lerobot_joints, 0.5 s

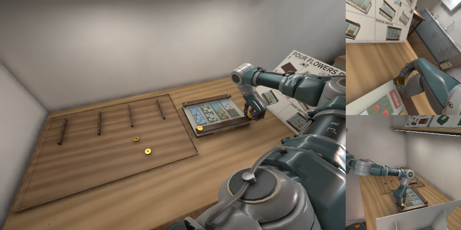R joints 43 97 -61 82 80 -106 153, 246 -643 67, -1 0 -100, -97 -24 1, 21, tips 16 27 125, 24 63 125, 6 64 125, -11 43 56, -22 42 51. Torso joints 635. Base. Head -38 46. Camera 115 -56 557, 55 -42 -72, -61 -79 0
{"j1.pos": 43.0, "j2.pos": 96.6, "j3.pos": -61.5, "j4.pos": 82.3, "j5.pos": 80.4, "j6.pos": -106.0, "j7.pos": 152.5, "grip.pos": 22, "thumb_x.pos": 16.4, "thumb_y.pos": 27.1, "thumb_z.pos": 125.0, "index_x.pos": 23.7, "index_y.pos": 62.9, "index_z.pos": 124.8, "middle_x.pos": 6.4, "middle_y.pos": 63.8, "middle_z.pos": 125.1, "ring_x.pos": -10.6, "ring_y.pos": 43.4, "ring_z.pos": 55.7, "little_x.pos": -22.1, "little_y.pos": 42.2, "little_z.pos": 51.1, "t1.pos": 635.0, "forward.pos": 0.0, "left.pos": 0.0, "turn_left.pos": 0.0, "pan.pos": -37.9, "tilt.pos": 46.1}

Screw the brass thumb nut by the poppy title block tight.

{"j1.pos": 42.7, "j2.pos": 96.2, "j3.pos": -61.2, "j4.pos": 81.8, "j5.pos": 79.9, "j6.pos": -105.8, "j7.pos": 152.1, "grip.pos": 33, "thumb_x.pos": 14.7, "thumb_y.pos": 23.5, "thumb_z.pos": 123.9, "index_x.pos": 23.7, "index_y.pos": 68.4, "index_z.pos": 124.8, "middle_x.pos": 6.4, "middle_y.pos": 69.5, "middle_z.pos": 125.2, "ring_x.pos": -10.5, "ring_y.pos": 41.4, "ring_z.pos": 59.7, "little_x.pos": -21.2, "little_y.pos": 39.2, "little_z.pos": 55.3, "t1.pos": 635.0, "forward.pos": 0.1, "left.pos": 0.0, "turn_left.pos": 0.0, "pan.pos": -37.9, "tilt.pos": 46.1}
